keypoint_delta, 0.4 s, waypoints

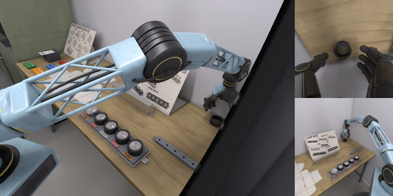R 404 558 679, 4 100 7, -53 -3 84, 93, tips 0 -60 176, 30 56 178, 0 57 178, -30 56 178. Camera 1487, 2 58 82, 100 -4 0

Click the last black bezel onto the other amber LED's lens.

R503518502499499504505501496t500500500i500500500m500500500r500501500
